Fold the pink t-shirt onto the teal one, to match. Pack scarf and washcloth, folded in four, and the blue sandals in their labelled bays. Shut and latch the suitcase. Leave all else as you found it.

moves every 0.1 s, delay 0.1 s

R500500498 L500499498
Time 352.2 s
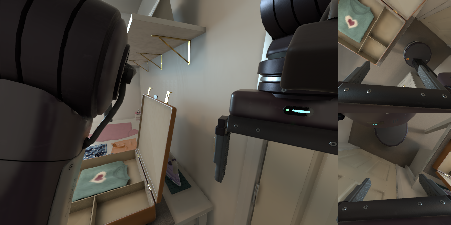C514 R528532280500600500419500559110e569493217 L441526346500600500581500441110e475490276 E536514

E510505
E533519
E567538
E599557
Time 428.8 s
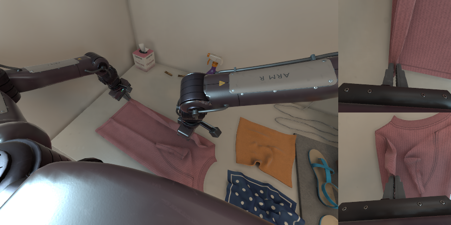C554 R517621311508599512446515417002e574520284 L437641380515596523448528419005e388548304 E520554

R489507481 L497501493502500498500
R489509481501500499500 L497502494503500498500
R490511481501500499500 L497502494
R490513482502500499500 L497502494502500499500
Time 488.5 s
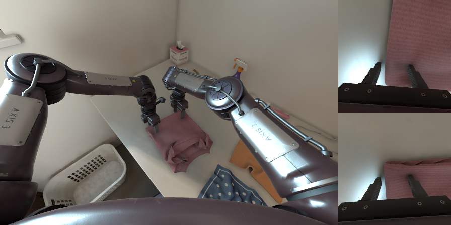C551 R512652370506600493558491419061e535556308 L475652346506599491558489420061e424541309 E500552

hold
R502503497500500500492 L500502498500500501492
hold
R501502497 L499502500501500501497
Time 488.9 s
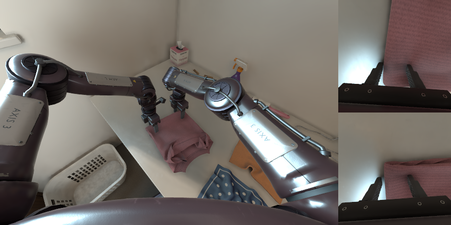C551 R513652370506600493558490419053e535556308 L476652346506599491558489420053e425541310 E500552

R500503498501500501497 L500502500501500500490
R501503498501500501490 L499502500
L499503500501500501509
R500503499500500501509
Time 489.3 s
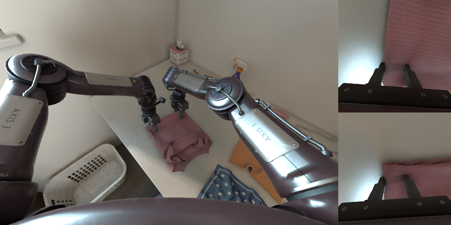C551 R513652370506600493558491419044e536556309 L476652346507599491558489419043e424541310 E500552

hold
hold
R500502499
R501502498501500500500 L500501498
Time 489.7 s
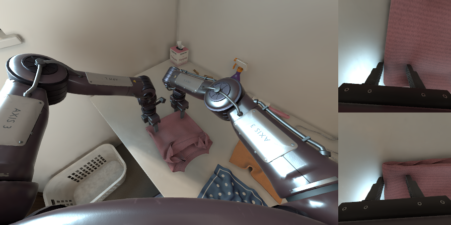C551 R513652370506600492558491419053e535556308 L476652346506599491558489419052e425541310 E500552

R501502498
R501503498501500501495 L499502499500500500495
hold
L500503498
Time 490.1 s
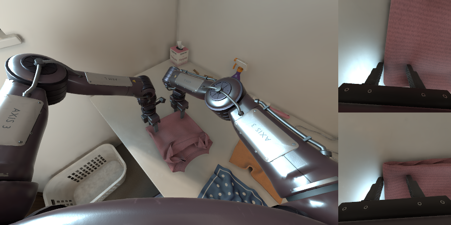C551 R513652370506600493558491419053e536556308 L476652346507599491558488420052e424541310 E500552

hold
R500503498500500500494 L499502499501500501494
hold
R500503499501499501495 L499503500500500501495
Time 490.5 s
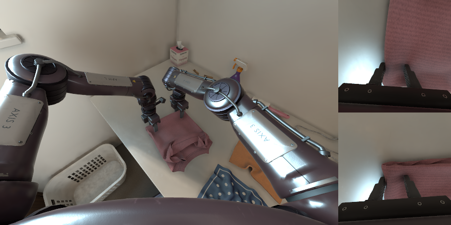C551 R513652370506600492558490419042e534556308 L476652346507599491558489419042e424541310 E500552

hold
R500503499501500501495 L499503500501500501495
R500503499
R500504499501500500494 L498503500501500500494
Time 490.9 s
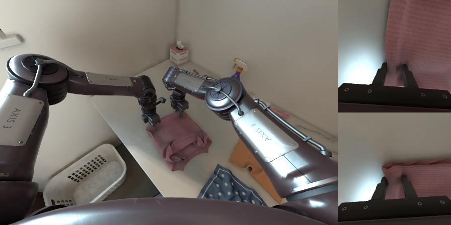C551 R513652370506600493558491419029e535556309 L476652346507599491558489419029e424541310 E500552

R500503499
R500503499500500501494 L499503500500500501494
hold
R500503499501499501495 L499504499501500501494
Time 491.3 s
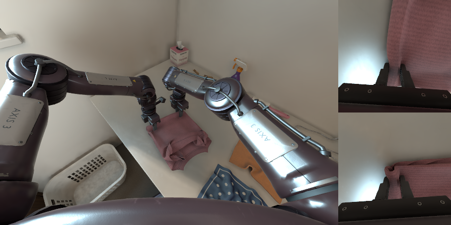C551 R513652370506600492558490419023e535556308 L476652346506599491558489420024e425541310 E500552

L499503499
R501503499501500500494 L499503499500500500493
L499503499
R500502499500500501493 L499503499500500501493
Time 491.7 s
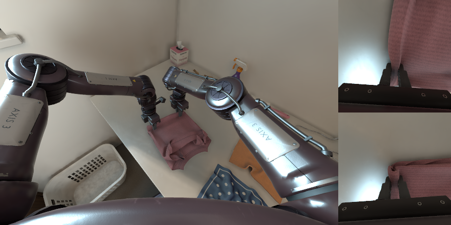C551 R513651370506600493558491419015e536556309 L476651346507599491558489420014e424541310 E500552

R500502499500500501493 L499503499500500501493
R501503499500500500495
R501503499501500500495
R501503499501500500495
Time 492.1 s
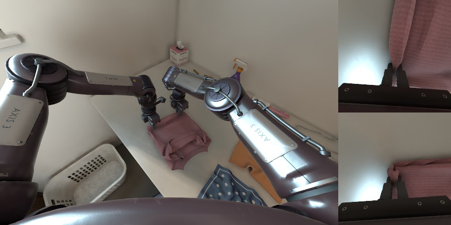C551 R513651370506600493558491419010e535556309 L476651346506599491558489420009e425541310 E500552

hold
L499503499
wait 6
L499502499
hold
L499503499
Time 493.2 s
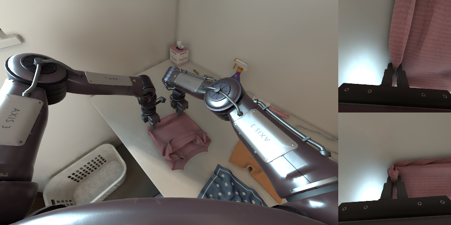C551 R512651370506600493558491419009e535556308 L476651346506599491558489420009e424541310 E500552

hold
hold
hold
hold
L499504499
hold
L499503499
hold
hold
L499502499
hold
L499503499
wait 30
R502498498501500501500 L500497499502500501500
R503491497502500502500 L500490498503500502500
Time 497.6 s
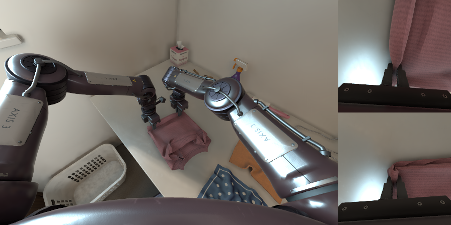C551 R513651369506600493558491419008e537555309 L476651346506599492558490419008e424540310 E500552

R504484496503500503500 L502484495504500503500
R505478494504500503500 L504479493505501504500
R506477491504500503500 L506478491505500504500
R507478490504500503500 L506479490504500503500
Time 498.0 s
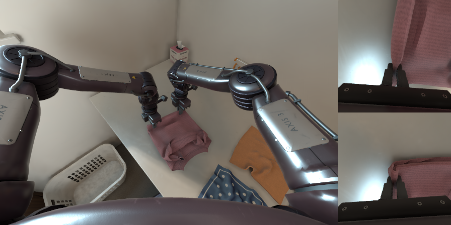C551 R514643367502600499559498419008e553546310 L477643343501600499559498419008e423535308 E500552

R507480489504500503500 L507481489504500503500
R508481489503500503500 L508481489504500503500e507486499
R509481488503500503500 L509482487504500503500
R509481487504500503500 L509482487504500503500
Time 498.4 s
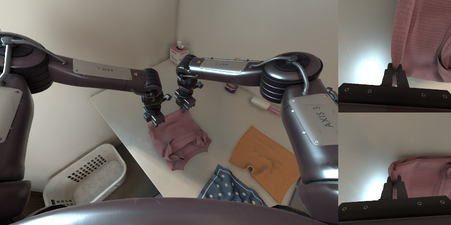C551 R518634362497600505559506419008e567539309 L481634338496600506558507419008e424529307 E500552

R509482486504500503500 L509482486503500503500
R509482487504500503500 L508481486503500503500
R508481488504500503500 L509481487504500503500
R508481488504500503500 L508482488504500503500
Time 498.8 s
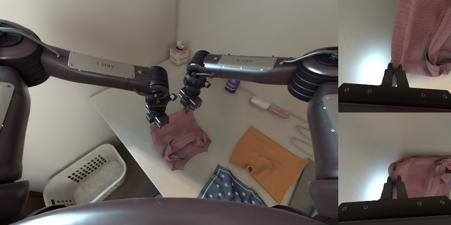C551 R521627357492599511558513420008e580535304 L484627333493599510558513420008e426524307 E500552

R508481488503500503500 L508481488504500503500
R508481488503500503500 L508481488503500503500e511486497
R508481488503500502500 L508480488503500503500e514482495
R507480489504500502500 L507481488503500503500e515479493
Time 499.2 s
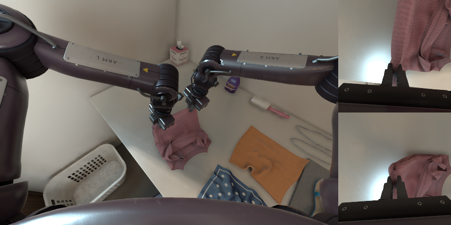C551 R524619353488598516558519421008e590532299 L488618329488598516557519420008e431517305 E500552

R507480489504500502500 L507481488503500502500e514479492
R507481488503500502500 L507481488504500502500e514479491
R507481488503500503500 L507480488504500503500e516479489
R507480489503500503500 L507480488503500503500e515481489
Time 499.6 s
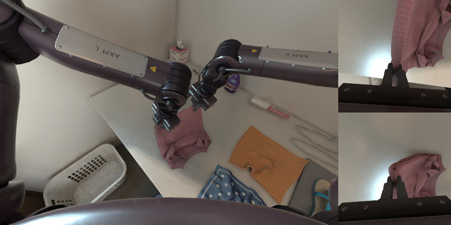C551 R528609347484596522557527422008e598529293 L492609323484596522556527422008e437507301 E500552

R507480489503500502500 L507480488503500503500e515481488
R507480489504500502500 L507481488503500503500e516479485
R506482489503500502500 L506483489503500502500e513484487
R505484490503500502500 L505484490503500502500e509489491
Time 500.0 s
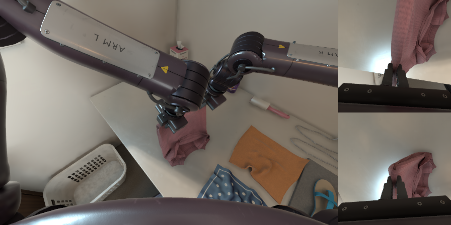C551 R531602344482595526556532423008e605528286 L494602319481595526555532423008e443499295 E500552

R504487492502500502500 L504487492502500502500e508491492
R503490495502500501500 L502490495502500501500e507491492
R501494497 L501495497e504494495
L499498498
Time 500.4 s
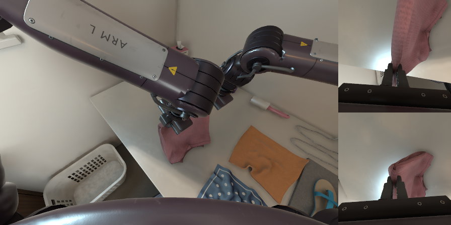C551 R533598342480594528555535424008e608527283 L496598317480594528555535424008e445495291 E500552

hold
hold
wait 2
R498499499
R497499501
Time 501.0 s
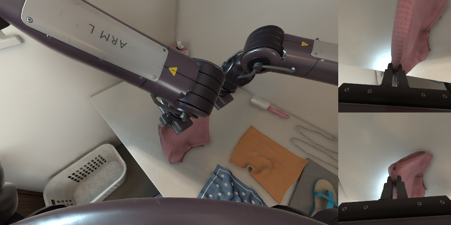C551 R533598341480594528555534424008e608527282 L496598317480594528555535424008e446495291 E500552

R497499501
L498499499
hold
hold
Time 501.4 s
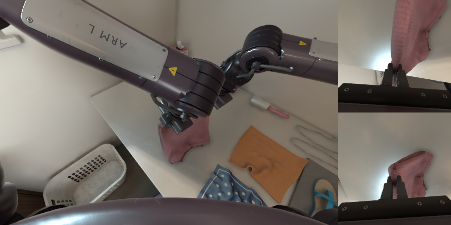C551 R532598342480594528555534424008e608527283 L496598317480594528555535424008e445495291 E500552

hold
R499498499
R499495499e500494499 L499496499e501497501
R499490499e500488500 L499490499e501492501
R499484498e500485500 L499484498e501486501
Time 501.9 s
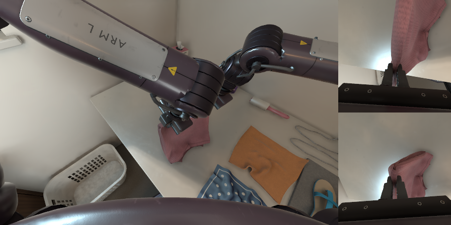C551 R532598342480594528555535424008e607526283 L496597317480594528555535424008e445495291 E500552

R499480498e500482501 L499481498e501482501
R499476499e500479501 L498477498e501479500
R499473499e499477500 L498473499e500477499
R499474499e499478500 L499474499e500478499
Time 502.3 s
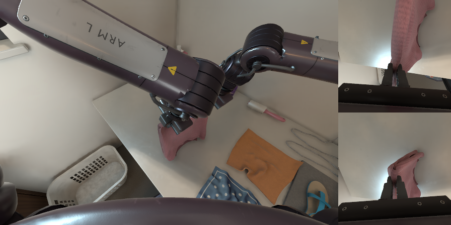C551 R532597342480594528555534424008e608526282 L496596317480594528555535424008e445495291 E500552

R499477499e500480500 L499477499e501481500
R499480499e500481501 L499481499e501482501
R499480499e500481501 L499481499e501482501
R499481499e500481501 L499481498e502482501
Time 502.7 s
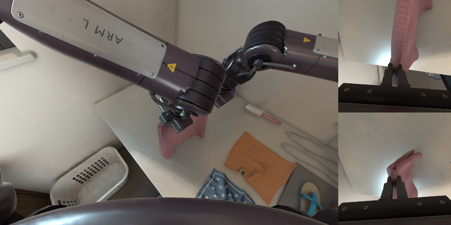C551 R532596342480594528555534424008e607526282 L496596317480594528555535424008e445494290 E500552

R499479499e500481501 L499479498e501481501
R499478499e500480501 L499478498e501480501
R499479499e500480501 L498479499e501480501
R499479499e499480501 L498479499e501481501
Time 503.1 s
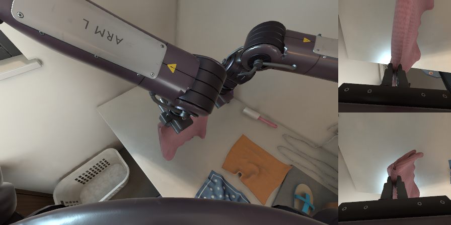C551 R532596342480594528555534424008e608527282 L496596317480594528555535424008e445496290 E500552

R499478499e499480501 L499478499e501481501
R498479499e500480501 L499480499e502481501
R498478499e500480501 L499479498e501480501
R499478498e500480501 L499479498e501480501
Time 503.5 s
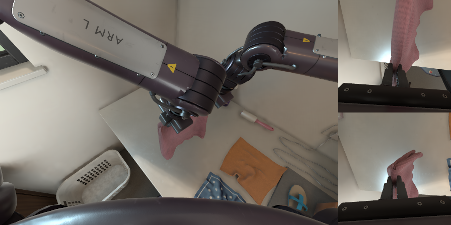C551 R532596342480594528555535424008e607526282 L496596317480594528555535424008e445495290 E500552

R499478498e500480500 L499478499e501480501
R499479499e500480501 L498479499e501480501
R499479499e499479501 L498479498e501480501
R499478499e499479501 L499478498e501480501
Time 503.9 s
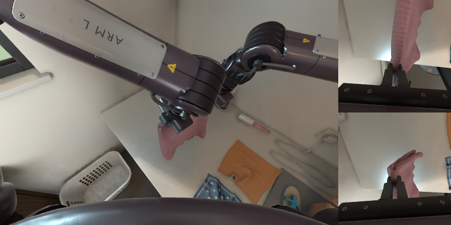C551 R532596342480594528555534424008e607526282 L496596317480594528555535424008e445495290 E500552

R499479499e500480501 L499479499e502481501
R499482499e500482501 L499483499e503482502
R499488498e500485501 L499489498e503486503
R499493499 L498493498e502493502
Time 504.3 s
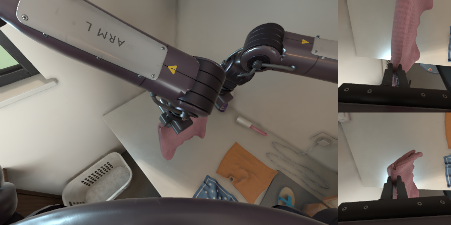C551 R532598342480594528555535424008e608526282 L496598317480594528555535424008e445495291 E500552

R499497499 L498497499
hold
hold
hold
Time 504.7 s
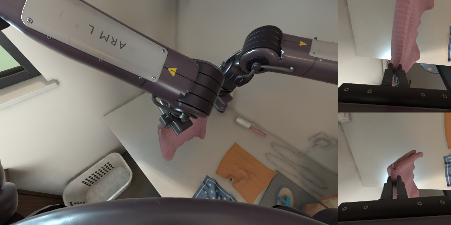C551 R532598342480594528555534424008e607526282 L496598317480594528555535424008e445495291 E500552

hold
hold
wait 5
R497498497500503501500 L495499500500502500500
R495498495501506501500 L492498501500505500500
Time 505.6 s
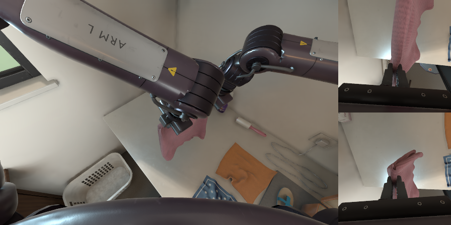C551 R532598342480594528554535423008e607526282 L495598317480594528554535423008e444495291 E500552

R494498493501508500500 L488497502501508501500
R493497492501510500500 L486497503501510501500
R492496491501510500500 L486498504500510500500
R493497491500511500500 L486498505500510500500
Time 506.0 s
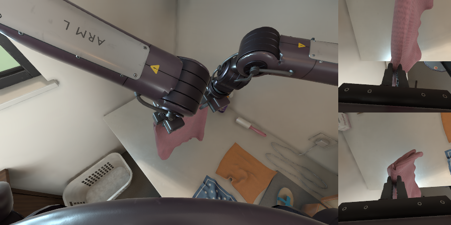C551 R529597338484593532541536416008e606525284 L490597320484594532541535416008e438494290 E500552

R493498491500511500500e491490505 L487498505501511500500
R492498492501511500500e490485504 L487498505501511500500
R492497491501511500500e489487505 L487497505501510500500
R492497490500511500500e488487505 L487498504501510500500
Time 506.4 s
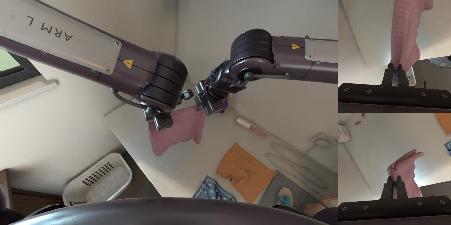C551 R527596335489593535528536411008e602520286 L485596322489593534529536411008e429493288 E500552

R491498490500510500500e487483504 L488498505501511501500
R491498490501510500500e484481503 L488498505500511501500
R492498490501511500500e483481503 L488498506500510500500
R492498490500511500500e483486505 L489498506501510500500
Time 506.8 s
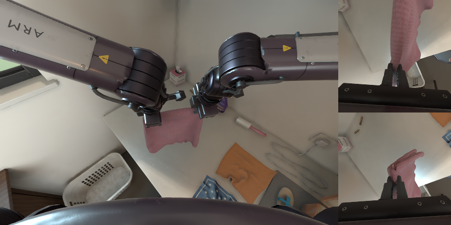C551 R523596332494593537514537408008e595512287 L480596325494593536514537408008e421494286 E500552

R492498491500510500500e484489506 L489498505501510500500
R492499492500509500500e485490505 L491499505501509500500
R494499493500507500500e486490502 L493499503501507500500
R496499494501505500500e489491500 L495498502500505500500
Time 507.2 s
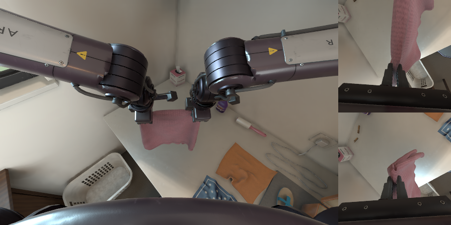C551 R520596329499593537501537407008e589507288 L477596328499593538501538407008e415495284 E500552

R498499496500503500500 L498498501500503500500
R500499497
hold
hold
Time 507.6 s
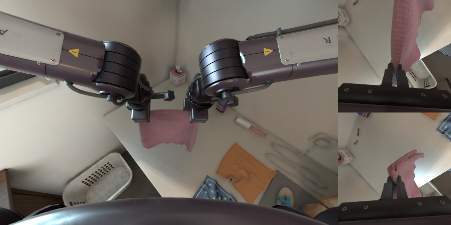C551 R520595328500593537499537407008e587506289 L476595329500593538499538407008e413495284 E500552

hold
R500499499
L499499498
B499497498
B496492493
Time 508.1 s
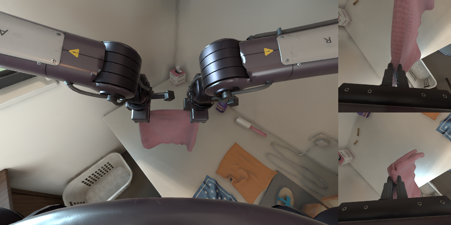C551 R520595328500593537499537407008e588506288 L476595328500593538499538407008e414495284 E500552

R502499498501501501500 B492485487
B488479480
B485473474
B481467469
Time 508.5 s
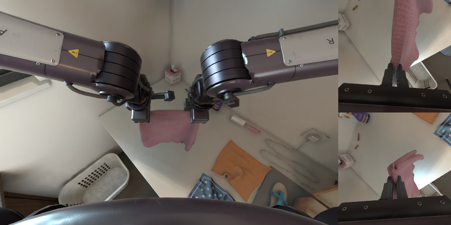C551 R521595327500593538498538407008e592506285 L477595328501593537499537407008e418495283 E500552

R502499498500500500500 B478461465
B476456461
B473452456
B470449452
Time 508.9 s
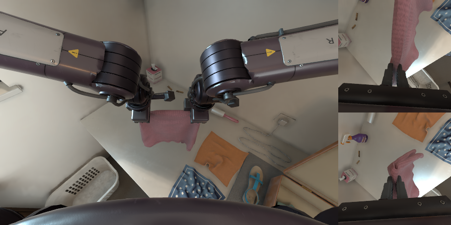C551 R520595328500593538499538407008e592506285 L476595328500593538499538407008e418495283 E500552

B468446449
B467443447
B466441445
B464440443
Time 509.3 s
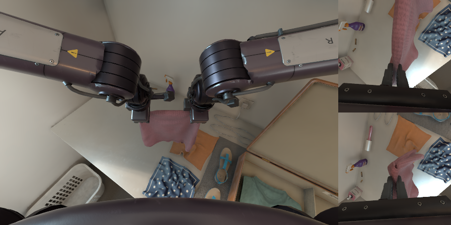C551 R520595328500593538499538407008e592506284 L476595328500593538499538407008e418495283 E500552

B464439443
B465439444
B465441445
B465442445
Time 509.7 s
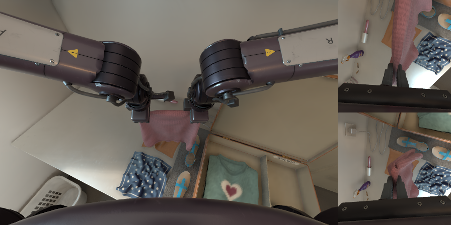C551 R520595328500593538499538407008e587506288 L476595328500593538499538407008e412495283 E500552

B467444448
B470447451
B472451454
B474455458
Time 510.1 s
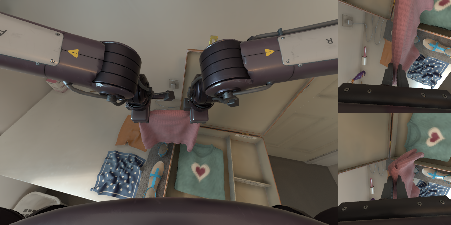C551 R520595328500593538499538407008e590506286 L476595328500593538499538407008e416495284 E500552

B477459462
B480464467
B484470473
B487476478
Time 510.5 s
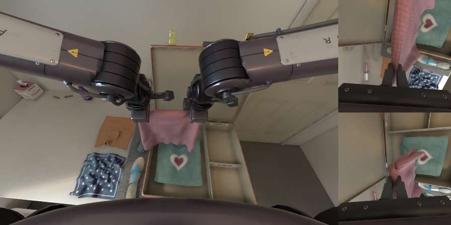C551 R519595328500593538499538407008e588506287 L475595329500593538499538407008e414495284 E500552

B490483484
B494489490
B498495495
hold
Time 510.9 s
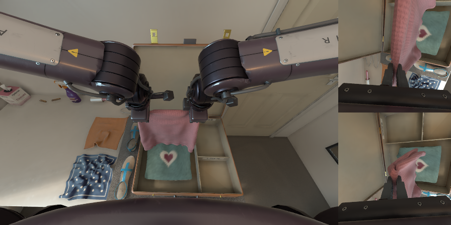C551 R519595328500593538499538407008e586506289 L475595329500593538499538407008e412495284 E500552

hold
hold
hold
hold
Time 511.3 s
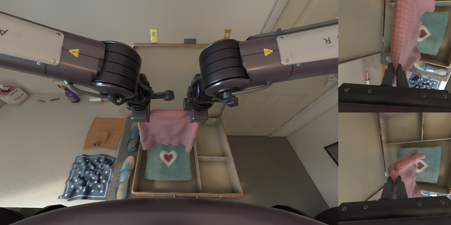C551 R520595328500593538499538407008e588506288 L476595328500593537499537407008e414495283 E500552

hold
hold
hold
hold
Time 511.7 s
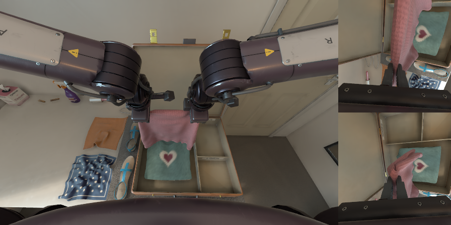C551 R520595328500593538499538407008e587506289 L476595328500593538499538407008e413495284 E500552

hold
hold
hold
hold
